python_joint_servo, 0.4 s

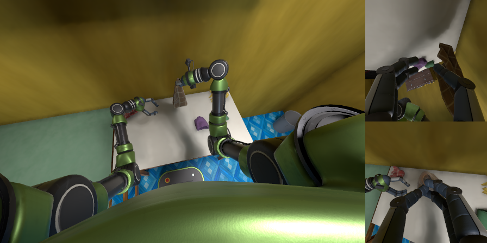R joints 2 18 126 62 -104 98, 574 -94 359, 57 32 -75, 29 -94 -18, 0, tips 0 -3 145, 12 5 147, -12 -1 146. L joints 7 8 94 68 -68 150, 573 82 157, 1 -73 -68, 84 -37 41, 30, tips 0 24 145, 12 -23 146, -12 -23 147. Torso joints 647. Base. Head -11 63. Camera 96 -12 853, 44 -9 -89, -19 -98 0
right.servo_j([0.030, 0.307, 2.197, 1.079, -1.808, 1.712])
right.gripper.move(0.000)
right.move_thumb(0.000, -0.003, 0.145)
right.move_index(0.012, 0.005, 0.147)
right.move_middle(-0.012, -0.001, 0.146)
left.servo_j([0.117, 0.141, 1.649, 1.185, -1.179, 2.612])
left.gripper.move(0.030)
left.move_thumb(0.000, 0.024, 0.145)
left.move_index(0.012, -0.023, 0.146)
left.move_middle(-0.012, -0.023, 0.147)
torso.move(0.647)
base.move(0.000, 0.000, 0.000)
head.move(-0.192, 1.098)

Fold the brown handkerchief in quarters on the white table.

right.servo_j([0.031, 0.305, 2.196, 1.079, -1.808, 1.709])
right.move_thumb(0.000, 0.020, 0.130)
right.move_index(0.012, -0.016, 0.136)
right.move_middle(-0.012, -0.019, 0.136)
left.servo_j([0.119, 0.139, 1.651, 1.185, -1.181, 2.612])
left.move_thumb(0.000, 0.024, 0.146)
left.move_index(0.012, -0.023, 0.147)
head.move(-0.193, 1.098)
